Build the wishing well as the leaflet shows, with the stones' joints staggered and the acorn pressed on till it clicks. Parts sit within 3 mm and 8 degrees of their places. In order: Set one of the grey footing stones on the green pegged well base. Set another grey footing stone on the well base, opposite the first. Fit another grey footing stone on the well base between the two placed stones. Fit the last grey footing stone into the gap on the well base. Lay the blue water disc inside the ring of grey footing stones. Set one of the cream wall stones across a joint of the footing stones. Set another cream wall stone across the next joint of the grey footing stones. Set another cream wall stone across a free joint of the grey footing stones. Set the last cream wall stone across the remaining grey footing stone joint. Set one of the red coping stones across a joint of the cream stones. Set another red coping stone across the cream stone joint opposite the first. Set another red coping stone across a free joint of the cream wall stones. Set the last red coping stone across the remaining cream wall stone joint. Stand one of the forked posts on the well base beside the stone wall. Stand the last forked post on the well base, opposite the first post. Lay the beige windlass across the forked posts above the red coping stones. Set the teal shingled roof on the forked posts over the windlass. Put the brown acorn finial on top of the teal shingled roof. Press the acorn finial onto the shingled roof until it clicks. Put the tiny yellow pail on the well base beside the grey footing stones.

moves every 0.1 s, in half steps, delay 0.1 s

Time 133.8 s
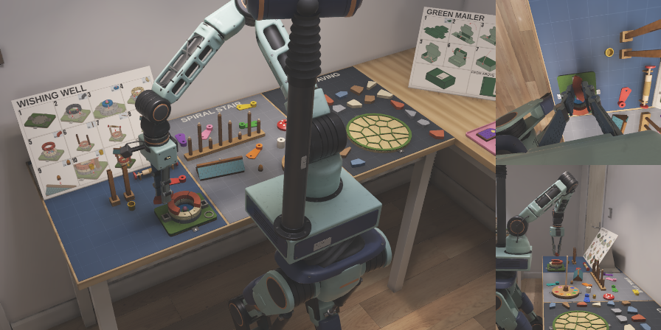C538 R445761552499600501441499581020e503644594

R574506493499520498500
R548524494499512498500
R523528498498506497500
R509520498
R502510499500502500500
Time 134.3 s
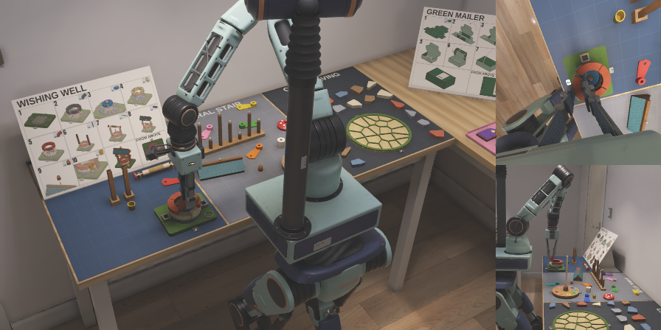C538 R460765550501600500453501588020e512636590

R499504498
hold
hold
hold
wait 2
R498508501e493508508
